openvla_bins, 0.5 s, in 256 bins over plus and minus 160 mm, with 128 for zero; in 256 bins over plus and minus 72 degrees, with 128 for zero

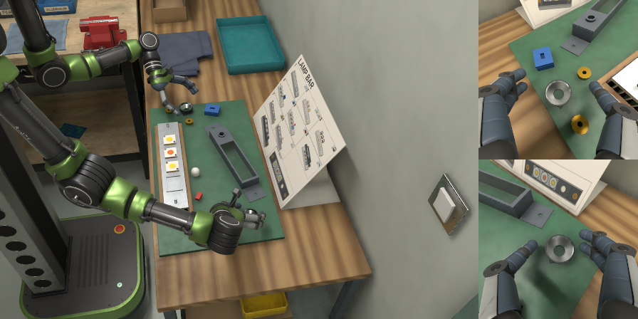R 27 152 1220, 52 -1 85, 80 35 -49, 64, tips 0 -41 146, 12 40 147, -12 40 147. L -195 -213 1518, 72 63 28, -46 75 -48, 98, tips 0 58 146, 12 -57 147, -12 -57 147. Base. Camera 1058, 3 -67 -74

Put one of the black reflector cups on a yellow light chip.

128 130 131 128 128 128 130 128 128 128 128 128 128 128 128 128 128 128 128 128 128 128 137 128 121 128 128 135 128 128 136 128 128 128 128
